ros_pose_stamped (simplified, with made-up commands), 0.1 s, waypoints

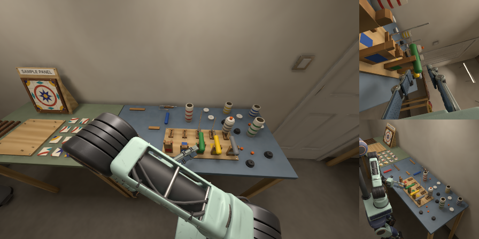R 310 148 129, 70 -72 -2, 0 -2 100, 48. Base. Camera -1 152 675, 68 14 -72, 21 -98 0
pose: {position: {x: 0.3101, y: 0.1479, z: 0.1291}, orientation: {x: 0.662, y: 0.263, z: 0.269, w: 0.648}}
gripper: {position: 0.0479}
base: {forward: 0.0000, left: 0.0000, turn_left: 0.000}

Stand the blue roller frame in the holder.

pose: {position: {x: 0.3143, y: 0.1570, z: 0.1511}, orientation: {x: 0.660, y: 0.262, z: 0.268, w: 0.650}}
base: {forward: 0.0001, left: -0.0002, turn_left: 0.000}
